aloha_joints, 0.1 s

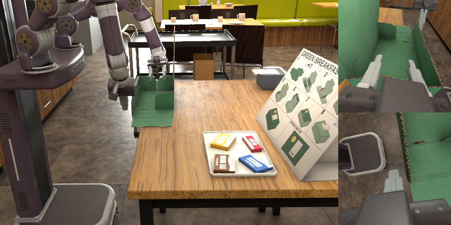R joints 16 38 10 123 -121 -28 18, 360 -183 47, 0 41 -91, 100 -1 0, 0. L joints 16 63 13 85 -110 -79 14, 472 90 81, 1 -96 -29, -100 1 -9, 51. Torso joints 686. Base. Camera 559 -1409 520, -2 92 -38, 100 2 -2
[0.275, 1.096, 0.221, 1.485, -1.913, -1.380, 0.237, 0.54, 0.275, 0.667, 0.180, 2.152, -2.116, -0.482, 0.308, 0.00, 0.686, 0.000, 0.000, 0.000]

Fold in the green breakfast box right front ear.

[0.275, 1.123, 0.221, 1.465, -1.910, -1.376, 0.244, 0.57, 0.244, 0.727, 0.123, 2.077, -2.202, -0.504, 0.439, 0.13, 0.685, 0.000, 0.000, 0.000]
